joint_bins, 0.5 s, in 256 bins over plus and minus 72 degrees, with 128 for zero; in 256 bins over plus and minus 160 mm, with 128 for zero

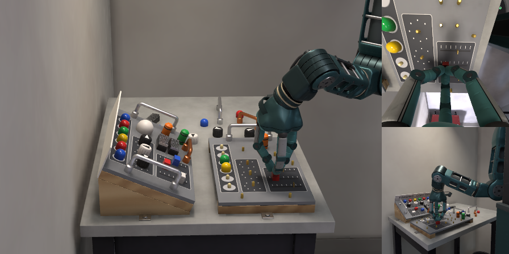R joints -75 -2 115 -39 -98 -116, 220 269 921, 1 1 -100, -100 -1 -1, 0, tips 0 -9 153, 6 3 153, -7 4 153. Torso joints 788. Base. Camera -173 1451 1546, 42 -82 -40, -89 -46 1

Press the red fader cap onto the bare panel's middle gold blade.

128 128 127 128 129 129 88 128 154 105 96 109 91 159 110 91 127 128 128 128
